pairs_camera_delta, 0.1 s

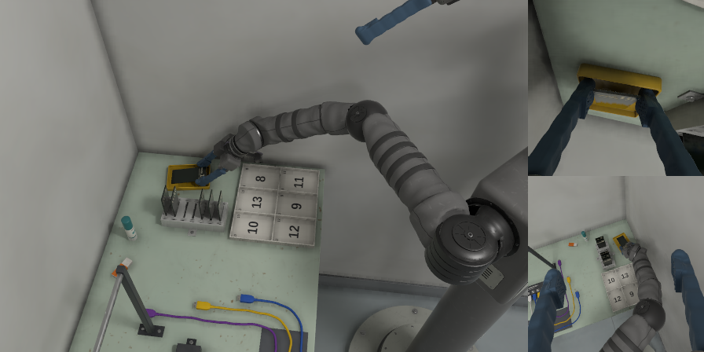R 191 -288 876, -69 20 69, 33 -77 55, 124. L -187 -10 1535, -65 42 63, 0 83 -56, 49. Camera 1246, 0 -60 -80

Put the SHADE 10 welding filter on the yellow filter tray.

R: position x=+0 y=+0 z=+0 | L: position x=+0 y=+0 z=+1 rotation rx=+0.0 ry=+0.0 rz=+0.0 grip=+10
